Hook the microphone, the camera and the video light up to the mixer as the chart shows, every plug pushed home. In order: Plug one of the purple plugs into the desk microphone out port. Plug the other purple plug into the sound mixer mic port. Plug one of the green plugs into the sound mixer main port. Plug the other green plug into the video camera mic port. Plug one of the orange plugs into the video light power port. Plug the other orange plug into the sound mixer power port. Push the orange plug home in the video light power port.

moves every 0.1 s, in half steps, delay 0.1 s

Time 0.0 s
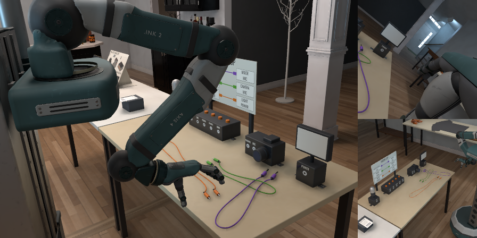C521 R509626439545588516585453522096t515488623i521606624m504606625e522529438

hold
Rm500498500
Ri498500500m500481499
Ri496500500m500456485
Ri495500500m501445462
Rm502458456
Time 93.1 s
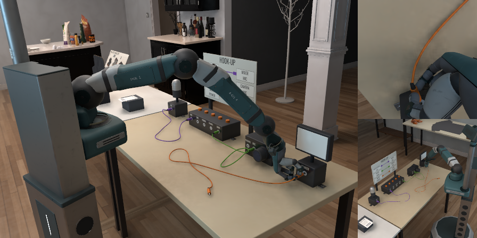C521 R603660507583546467472584546002t518534607i518556608m507545563e503552512

hold
Rt500506498i501494497
Rt500507497i501493496
Rt500508497
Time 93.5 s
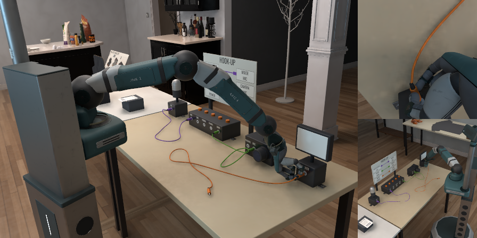C521 R604660508583546467472584546002t518534606i518556608m507545563e503553513

Rt500511495i502490494m500500501
R503498503t501517491i503484490m500499501
R506498504502502499500t502522486i505480485
R506498504
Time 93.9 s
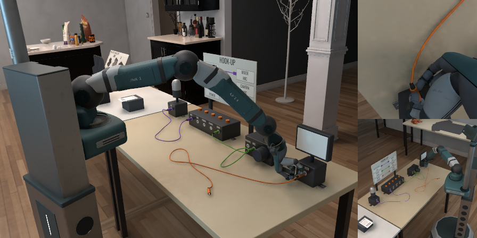C521 R604660508583546467472584546002t519534607i519557608m507545563e503553513

R506498504500500500500i504479485
R509496505m500501499
R511496504
R513496505
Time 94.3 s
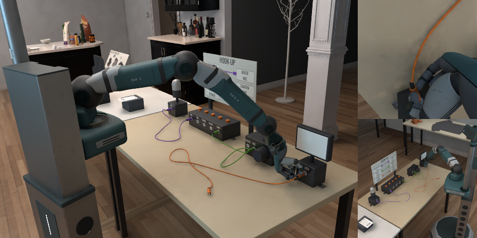C521 R604660508582546467472584547001t519534607i519556608m507545563e503554513

R516494506
R519492509
R522492510
R519494509
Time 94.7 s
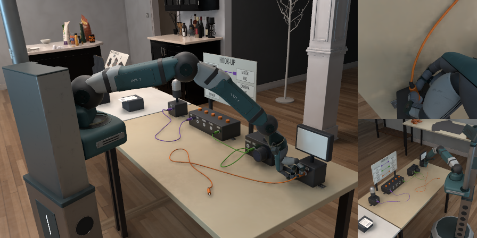C521 R605660509582546467472584547002t520534607i519556608m507545563e503555513

R517492508
hold
hold
hold
R504496500
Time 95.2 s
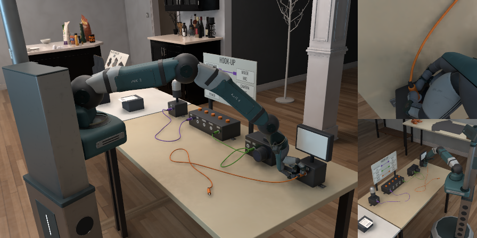C521 R606660509582547467471583547002t521534607i519556608m507545563e503556513

R496500495501502497500
R493500494
hold
R496500495
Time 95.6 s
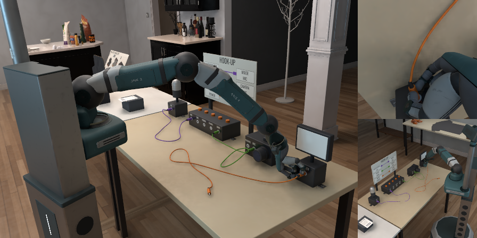C521 R606660509583546467473584547001t521534607i519556609m507545563e503555513

hold
R498500494
Rt500517489i503484489
R498500496t500506497i501494497
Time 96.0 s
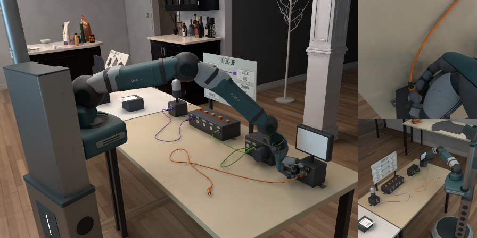C521 R605660509582546467472584547001t520535607i519556609m507545563e503555513

R499500498t501499500i500501500
R500500500501500502500t501496500i500503500
Rt501494500i500505499
R499500503t499491501i499510499m500499505
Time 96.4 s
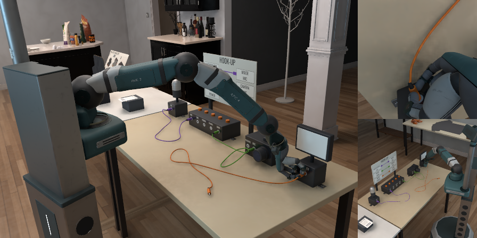C521 R605660508582546467472584547003t520533607i519558609m507545563e503555513

R497498503t498497499i499507499m500498507
R490494507i499503499m500498507
R481490506m500500506
R463478505500498500500t499501500m500500505
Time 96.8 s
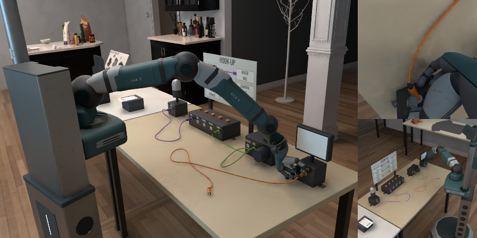C521 R605659509582547467472583547012t519528607i518566608m507543569e503554513

R443466505500500500500
R425456497504508498500
R410456488510518498500
R400466484520536496500
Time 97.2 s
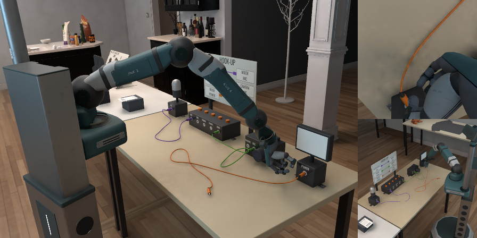C521 R593653510582546466473583549011t518529607i518565607m507543574e499540514

R393478489532554493500
R389488495541564489500
R388494498545566487500
R390500497549564481500
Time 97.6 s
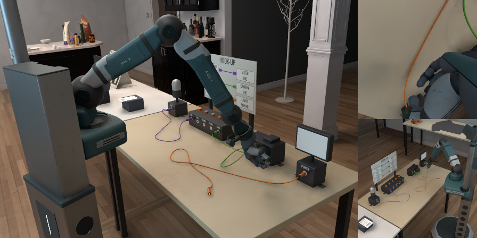C521 R571648507570551450499571570011t518529607i518565607m507543574e491524513

R394504497550562474500
R396508497553558471500
R396510497555556470500
R395514495557554476500
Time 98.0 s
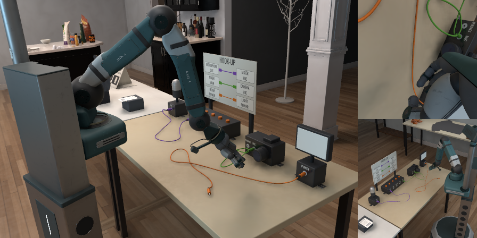C521 R547649507554561442544538581011t518529607i518565607m507543574e486518512

R397516492557554486500
R403518492555552502500
R416516492549548514500
R439512494537536519500
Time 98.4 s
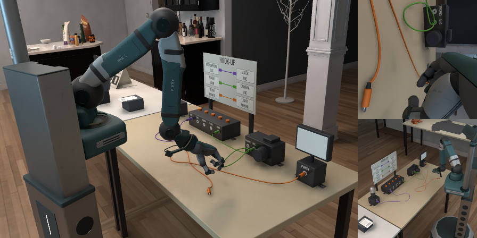C521 R525652506539578452576501565011t518529607i518565607m507543574e488520510

R461508495520524517500
R481506497509512511500
hold
hold
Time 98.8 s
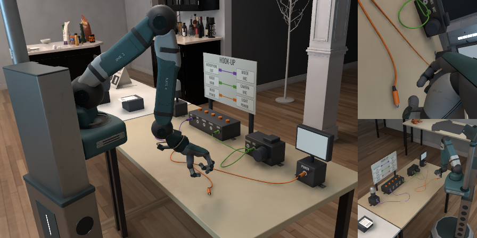C521 R515654506522590462587500549011t518529607i518565607m507543574e486517509

R500500500500500500500
R502502499
R506512498
R509528496
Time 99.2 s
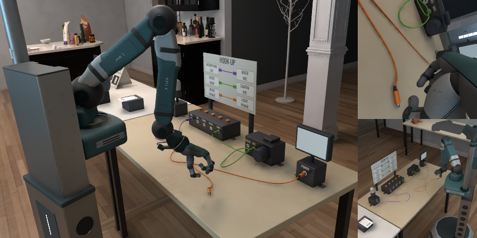C521 R515655506521590462587500548011t518529607i518565607m507543574e486518509

R515546494500502500500
R520558491
R519554488500504500500
R512542488
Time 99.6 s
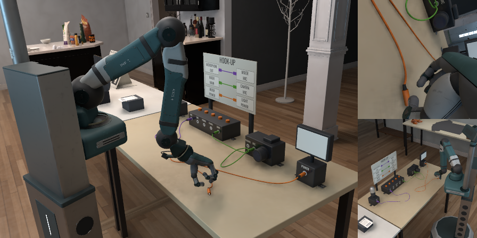C521 R518665504521590461588500547011t518529607i518565607m507543574e492527508

R507526491500502500500
R504516494500502500500
R501508497
hold
